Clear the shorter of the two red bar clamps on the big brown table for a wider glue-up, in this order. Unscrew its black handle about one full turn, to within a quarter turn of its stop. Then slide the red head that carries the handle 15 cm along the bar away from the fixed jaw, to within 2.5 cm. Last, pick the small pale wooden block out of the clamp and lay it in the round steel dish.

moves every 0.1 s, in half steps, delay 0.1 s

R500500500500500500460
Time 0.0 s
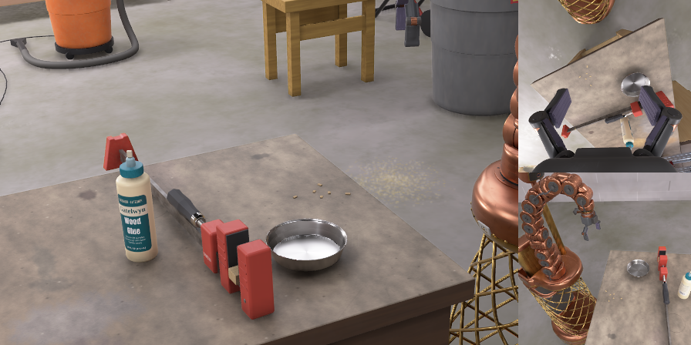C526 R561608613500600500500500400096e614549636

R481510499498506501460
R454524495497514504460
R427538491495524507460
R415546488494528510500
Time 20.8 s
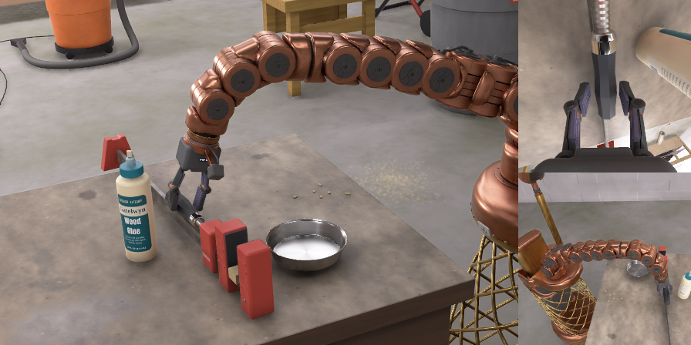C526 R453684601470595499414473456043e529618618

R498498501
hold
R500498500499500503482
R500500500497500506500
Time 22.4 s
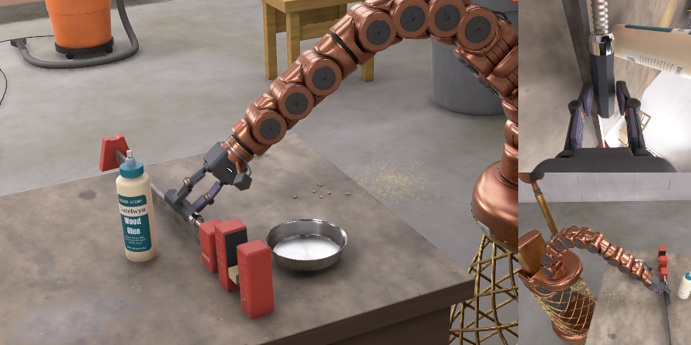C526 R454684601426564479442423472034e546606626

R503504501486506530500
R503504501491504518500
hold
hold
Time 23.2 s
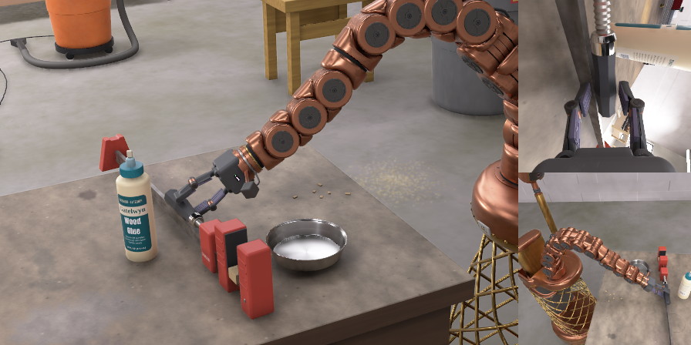C526 R454685601417551477453414478042e547610631

R499498503508496480500
R496496502512492471500
R496494500514492466500
R497496499513494464500
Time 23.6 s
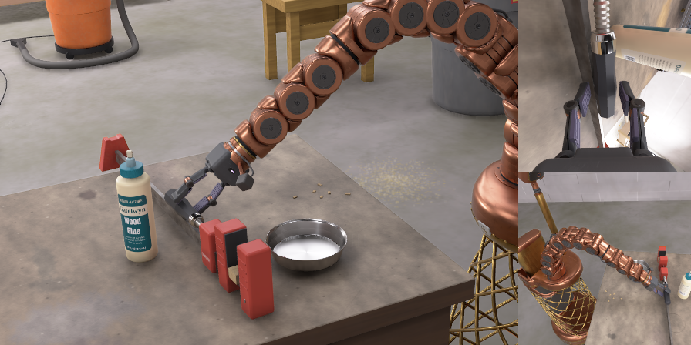C526 R454685601428566478440426470043e546606629

R497498499514496466500
R496500500516496467500
R495496498516498469500
R495496498516498469500
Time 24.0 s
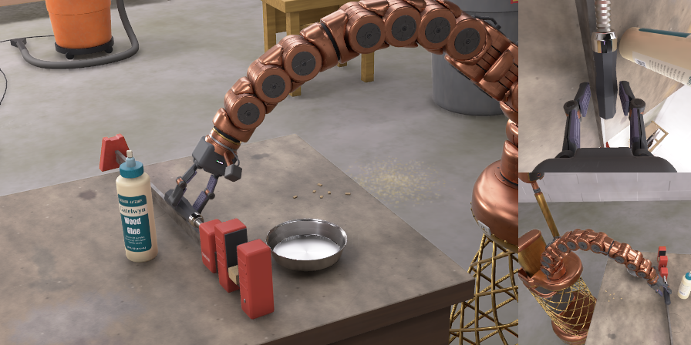C526 R454684601447584485425446461043e541606625

R496500500516500474500
R495498498512500480500
R495500498510500481500e466542477
R495500503510502484500
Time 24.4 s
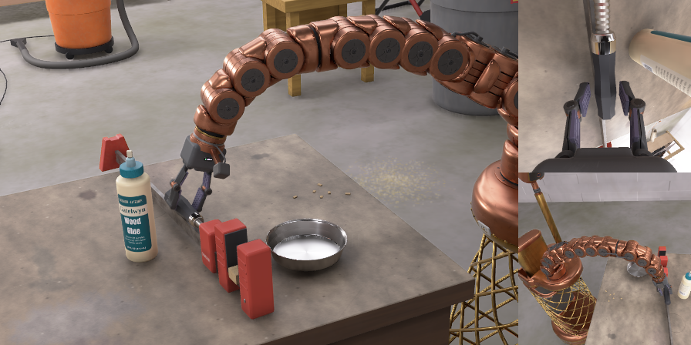C526 R453683601463593493417464457043e533612621

hold
R499500503
hold
hold
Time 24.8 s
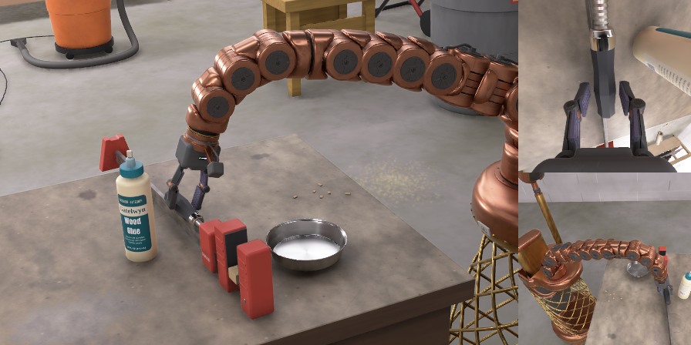C526 R452683601468595497415470456043e529617619

R500500500
hold
R500500500500500500482
R500502500498500505500
R500500500496500509500
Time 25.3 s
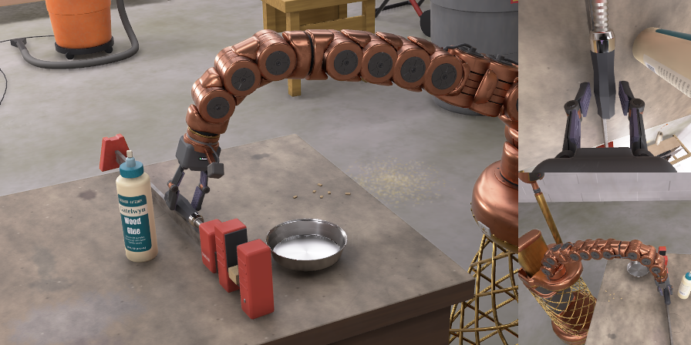C526 R453684601468595497415470456039e529617619

R501498502494500510500
R504498503493500513500
R504498503490500519500
R504498503487500523500
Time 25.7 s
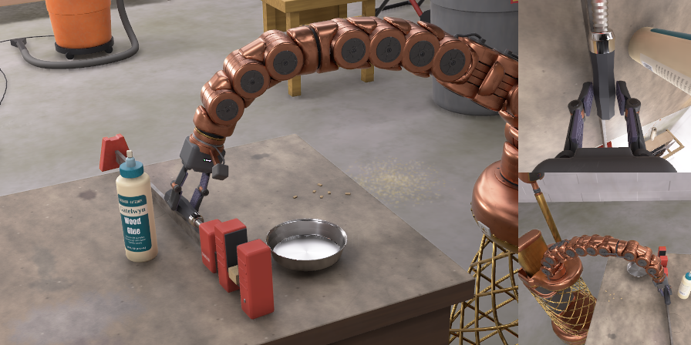C526 R453684601459591492419460458034e533612620

R505498502486500525500
R505500502485502528500
R505500502484502531500
R506500503484504531500
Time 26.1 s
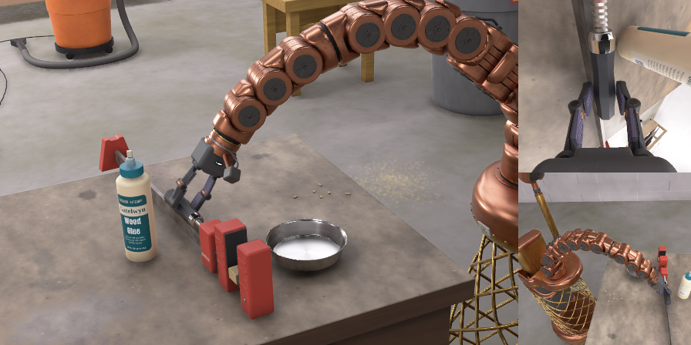C526 R453684601441579483429439464034e541606624

R506500503486504530500
R506502503486504530500
R505502502487506532500
R505502502487506532500
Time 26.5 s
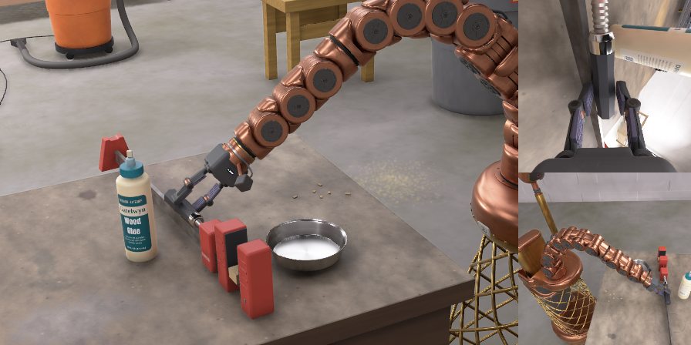C526 R453685601423559477446420474034e545607629

R505502502491504521500
R504500503497502506500
hold
hold
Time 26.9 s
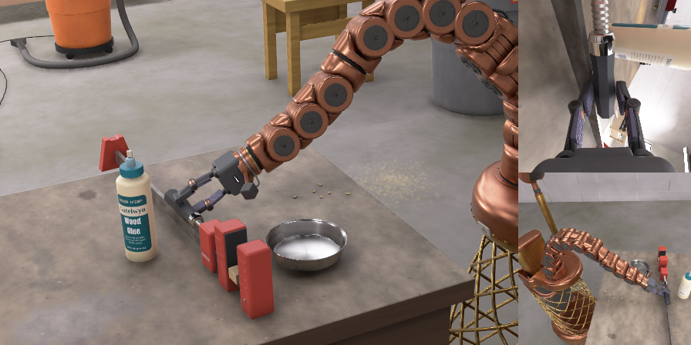C526 R454685601415548476457412480034e546612632

R504500503502500495510
R503498501504500491509
R503498501505500488500
R500496500505498488500
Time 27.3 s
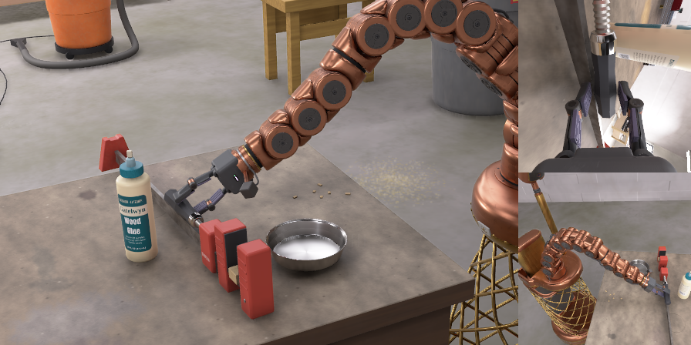C526 R454685601418552477453415478043e546611631

R499496503509496479500
R496494502514496470500
R495492498514496466500
R496496497515496463500
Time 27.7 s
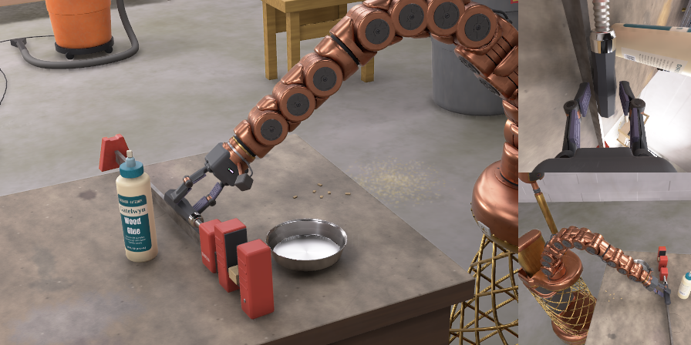C526 R454685601428566479440426470043e546607628

R497498499515496465500
R497500499516496467500
R496496500517498468500
R495498498516498469500
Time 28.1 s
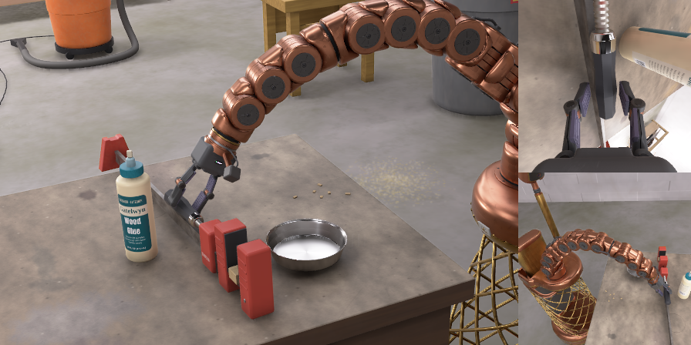C526 R453684601448584486425447461043e540606624

R495500498513498473500
R496500500509500479500
R496500497510500484500
R496500497510500484500e469546476
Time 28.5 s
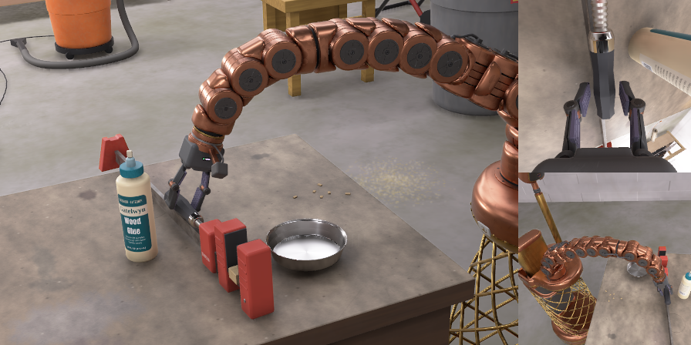C526 R452683601464593494417465457043e533612621

R497502499507500487500
hold
R499500503
hold
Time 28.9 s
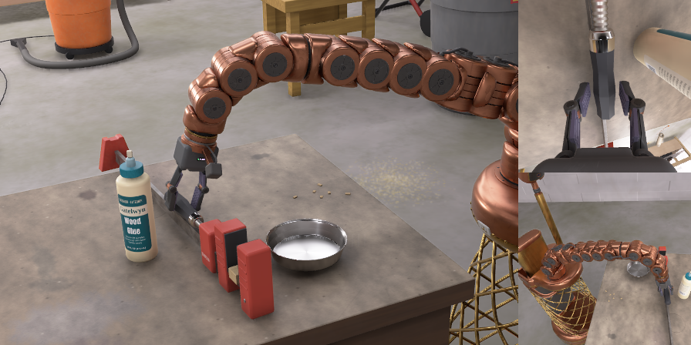C526 R452684601470595497415472456043e528619618

R500500500
R498498501501500502481
R498498501498500505500
R500500500496500509500
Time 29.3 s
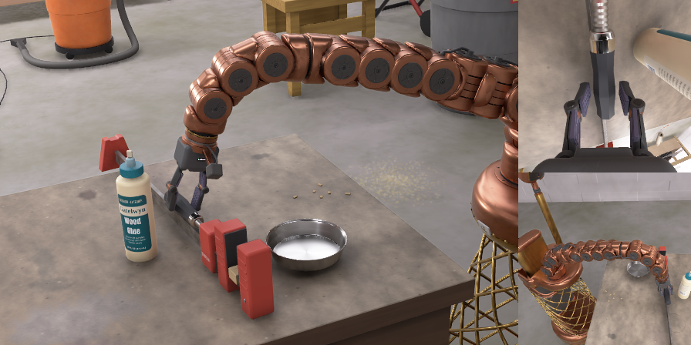C526 R452684601470595498415472455040e528619618

R503498501494500510500
R502498499493500513500
R502498499489500517500
R503500501486500521500
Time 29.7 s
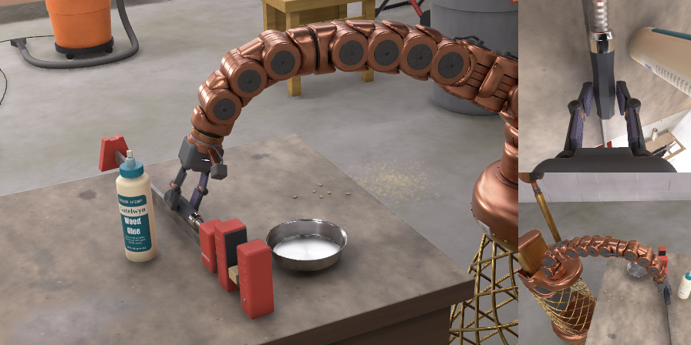C526 R452684601461592493418462457034e532613620

R505500502485500524500
R505500502484500526500
R505500502485502528500
R505500502486502530500
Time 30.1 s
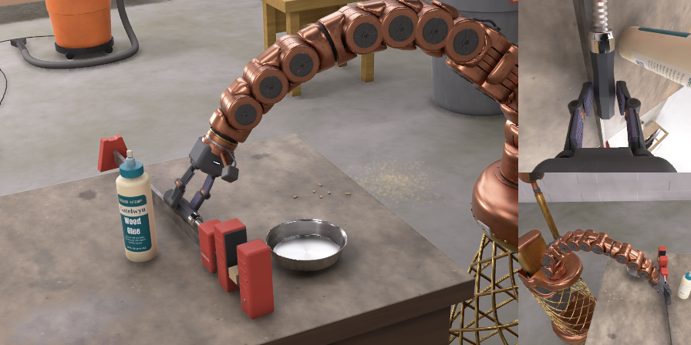C526 R452684601446583485426445462034e539606624

R505502502484504531500
R505502502485504532500
R505502502487504532500
R505502502486506530500
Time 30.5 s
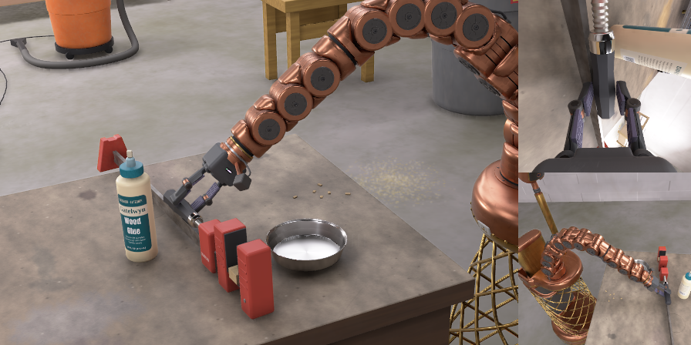C526 R453685601425562477444422472034e545607629

R504502500488504524500
R504500500493502513500
hold
hold
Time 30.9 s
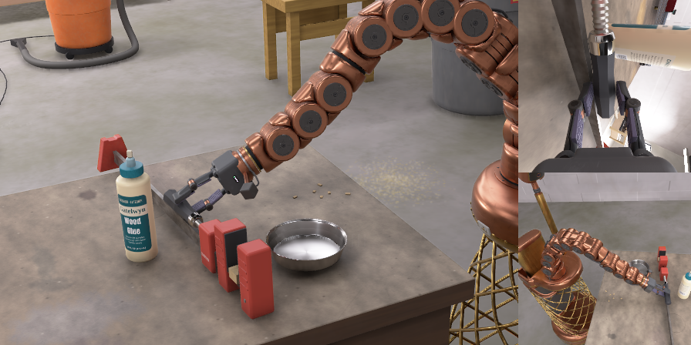C526 R453685601416548475457412479034e546612633

R501498502500500500500
hold
hold
R502498499
R500500500
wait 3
R500500500500500500528
R503498501
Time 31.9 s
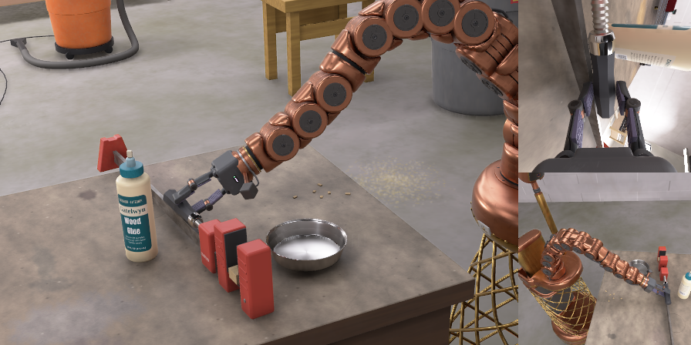C526 R453685601416548475457412479034e546612632

hold
R503500501
hold
hold
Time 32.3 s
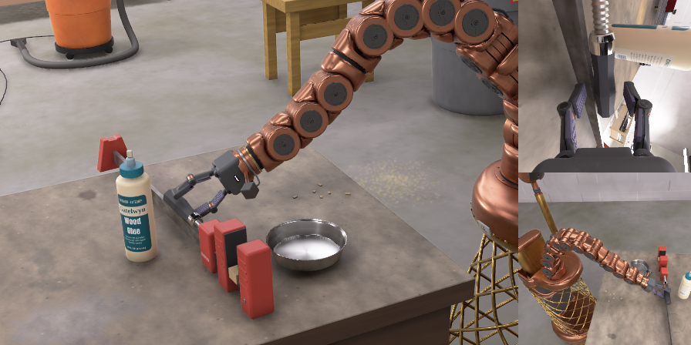C526 R454685601416548475457412479060e546612632

R502498499501500497500
R511492492503498489500
R523482483507496478500
R526478475509494470500
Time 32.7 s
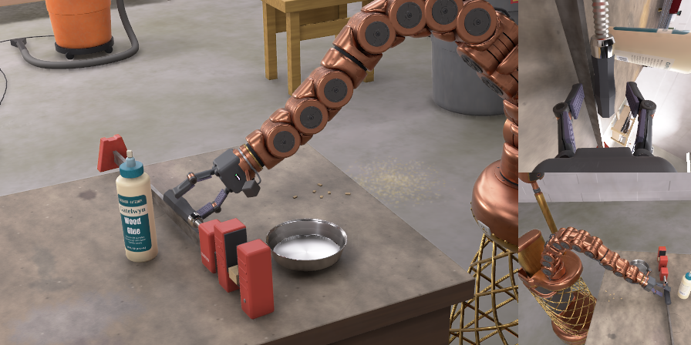C526 R455684600418552475452415477062e547610631

R522480468510494468500
R520480460509492466500
R525478453509492466500
R525474449510492468500
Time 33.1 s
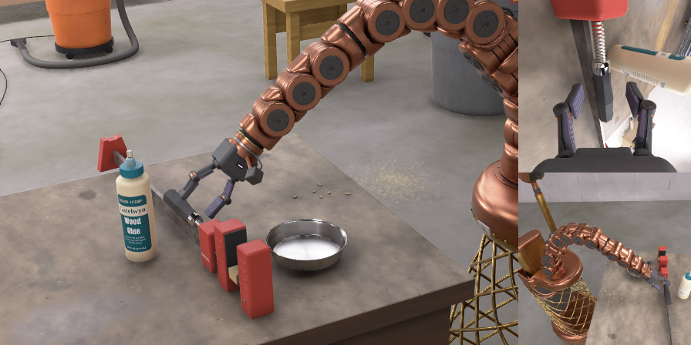C526 R460680593434571476436430469062e549601624

R526476446509492466500
R523476449509492466500
R522482452509492466500
R520498447509494470500
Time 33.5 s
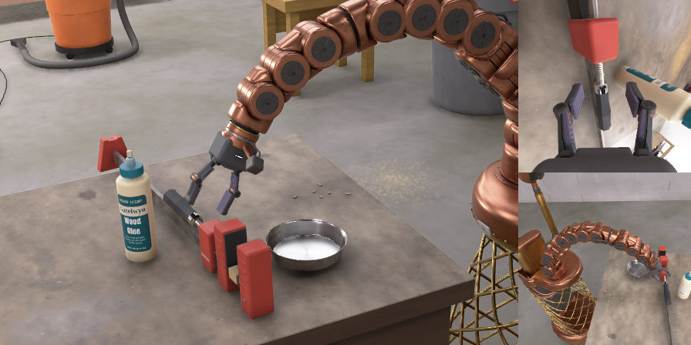C526 R465675583452585478424447462062e548598616

R518512439507494474500
R512526442505496479500
R505534454504498487500
R502526474501498493500
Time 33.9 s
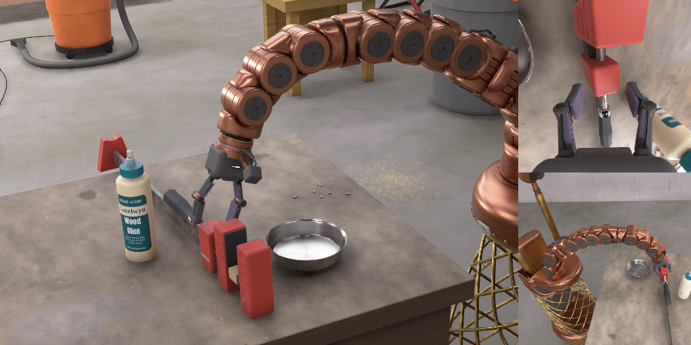C526 R469678570471594482417466456062e542605607

hold
hold
hold
hold
R500500500500500500476
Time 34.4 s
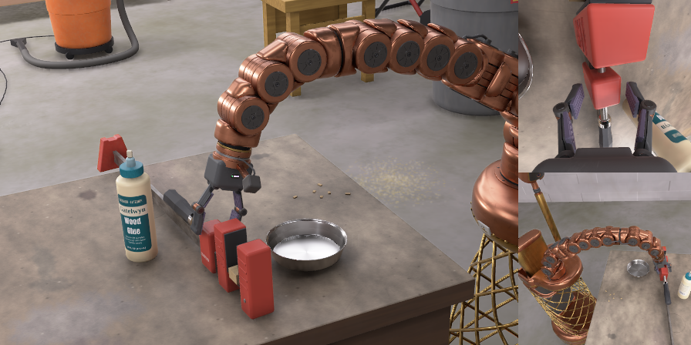C526 R470680568473594482417467456062e540609605

hold
hold
hold
hold
